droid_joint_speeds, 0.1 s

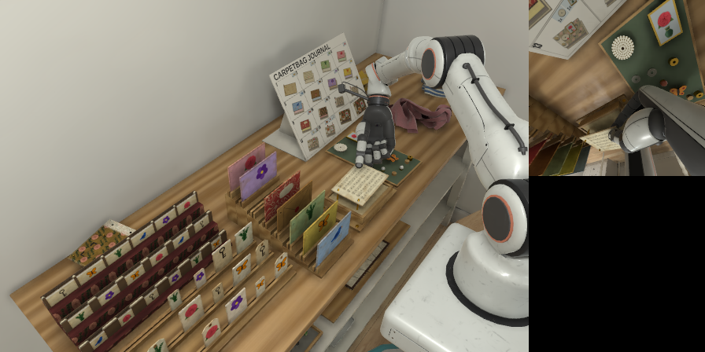R joints 43 68 56 -28 119 -12, 498 -264 880, -35 92 -18, -9 -23 -97, 0, tips 21 58 176, 23 75 178, 9 64 89, -14 61 80, -31 59 73. Torso joints 583. Base. Camera 62 594 1634, 53 -55 -65, -74 -67 -3

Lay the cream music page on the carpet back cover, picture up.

[0.00, -0.17, 0.25, 0.20, -0.37, 0.15, 1.00, 0.000, 0.000, 0.000, 0.000, 0.000, 0.000, 0.000, 0.000, 0.000, 0.000, 0.000, 0.000, 0.000, 0.000, 0.000, 0.000, 0.000, 0.000, 0.00]
